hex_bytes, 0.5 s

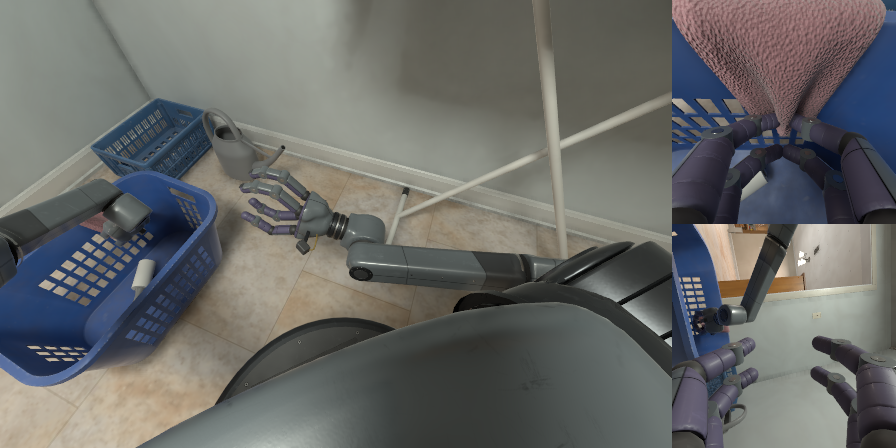R -180 445 374, -94 -25 23, 26 -96 3, 71, tips 22 -45 175, 22 45 176, -22 45 176, -22 -45 176. L -700 747 487, -63 72 29, 42 0 91, 7, tips 22 14 174, 22 -13 173, -22 -9 172, -22 7 172. Camera 915, 0 83 56, 100 0 0

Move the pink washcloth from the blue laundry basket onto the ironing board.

8008008008008008008748008008008008008008008008008008008008B8801569800800800FFF8007EF80380081E80080081F7FC8007D67FC
